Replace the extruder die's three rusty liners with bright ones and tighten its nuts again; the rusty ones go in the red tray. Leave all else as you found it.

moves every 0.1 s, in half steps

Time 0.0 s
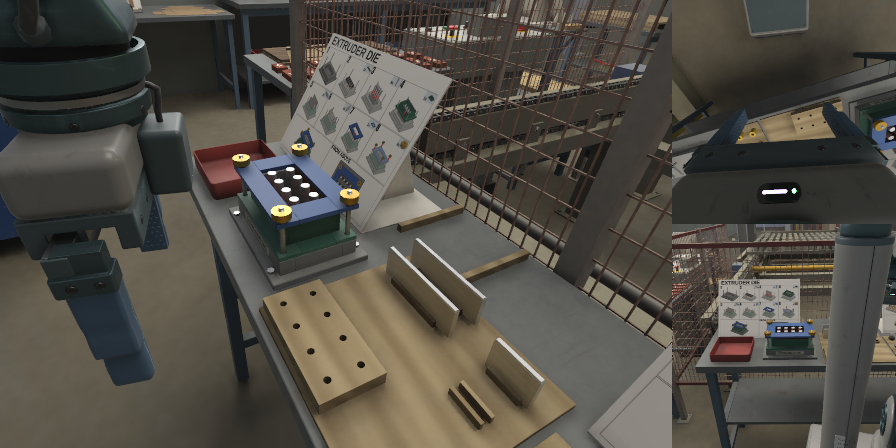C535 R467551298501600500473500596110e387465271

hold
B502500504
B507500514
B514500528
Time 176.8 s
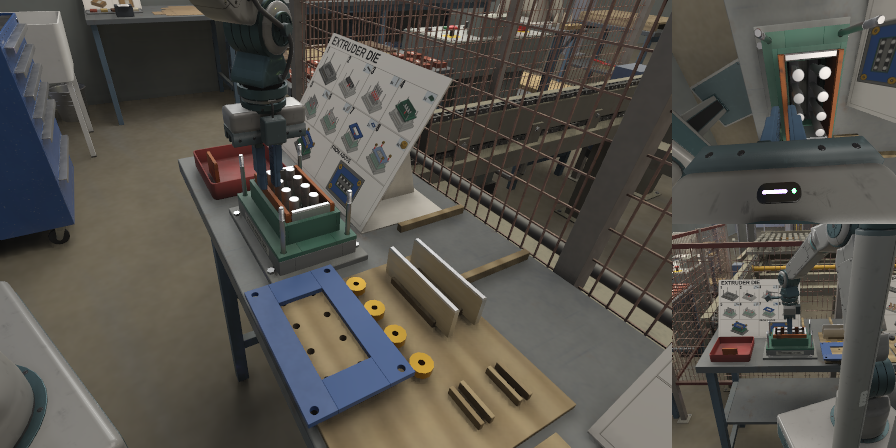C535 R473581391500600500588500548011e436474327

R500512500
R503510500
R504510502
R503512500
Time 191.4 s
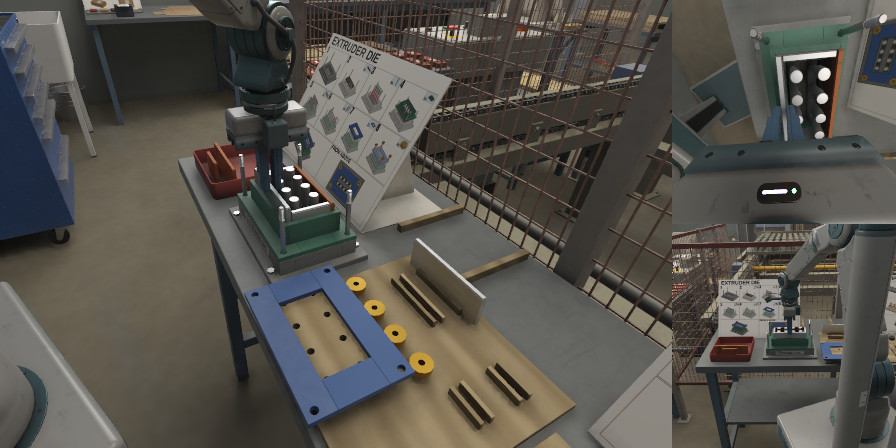C535 R474583391500600500588500548008e438475327

R499512499
R500506500
R500504500
R500504500
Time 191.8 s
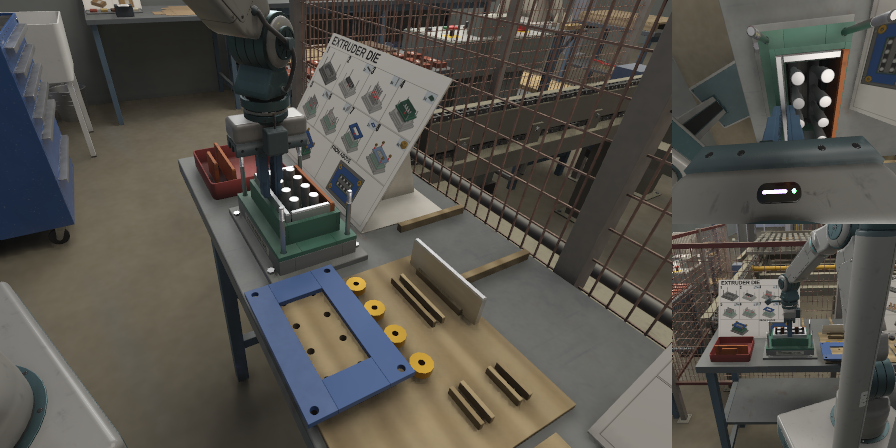C535 R474585391500600500588500548008e439476328

hold
hold
R500498500
hold
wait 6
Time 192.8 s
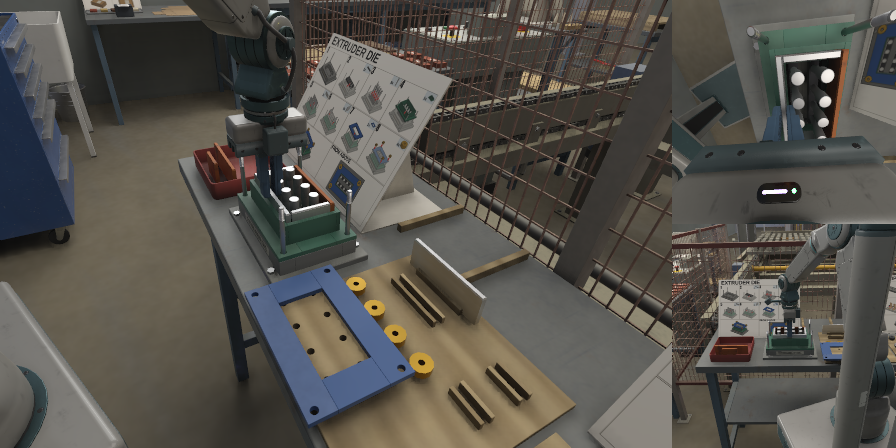C535 R474585391500600500588500548008e439475328

R500500500500500500515
R500500500500500500504
R500496500
R500482500
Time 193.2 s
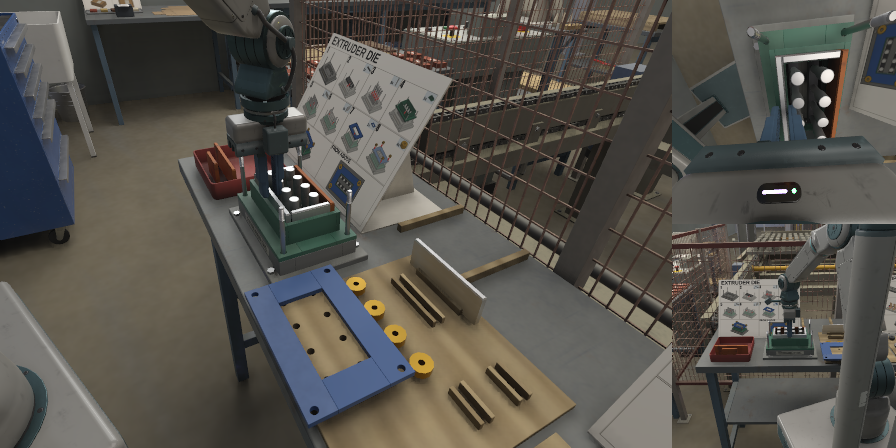C535 R474584391500600500588500548012e439475328

R507468502
R529456514
R556456530
R575474542
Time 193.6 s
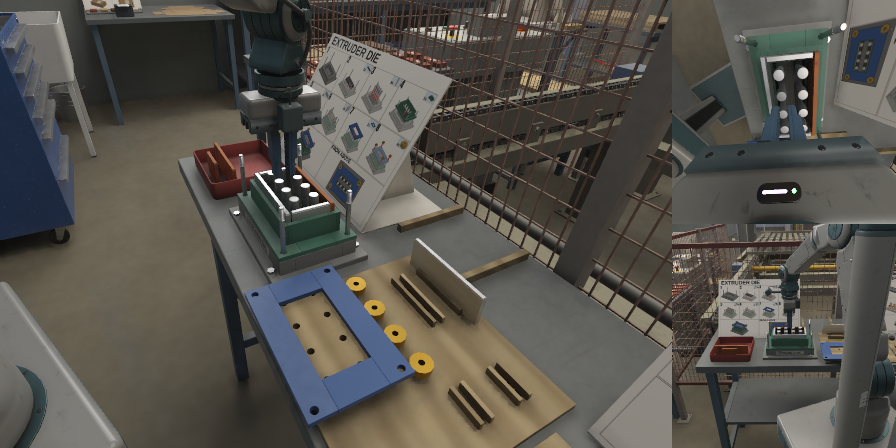C535 R481576395500600500588500548012e440476327

R575496542
R554518528
R528524515
R508516503
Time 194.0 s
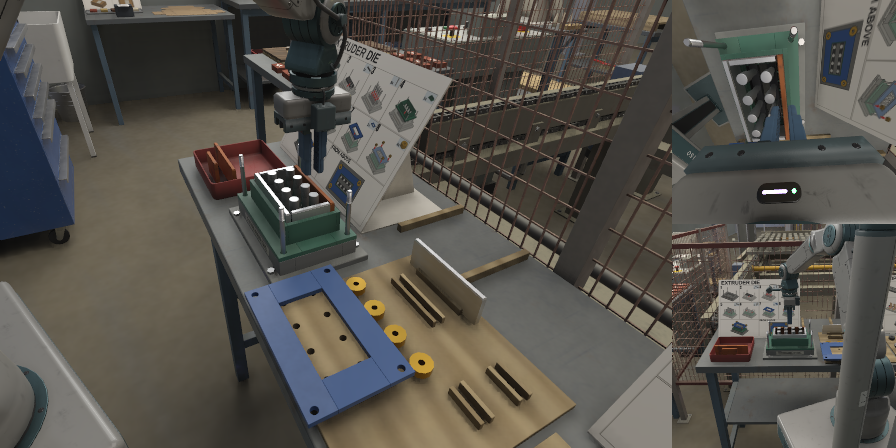C535 R490579400500600500588500548012e447481333

R501506501
hold
R500500500
hold
R500502500
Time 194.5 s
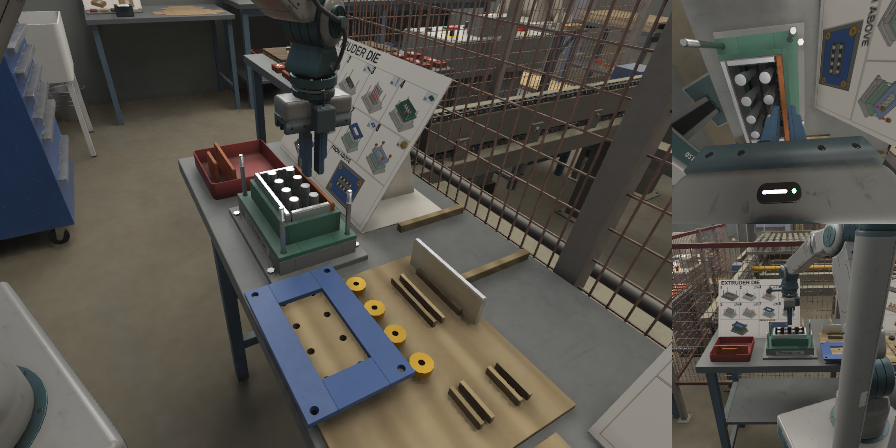C535 R490579400500600500588500548012e448482334

R501508501
R501512501500498497500
R501512501
R500512500
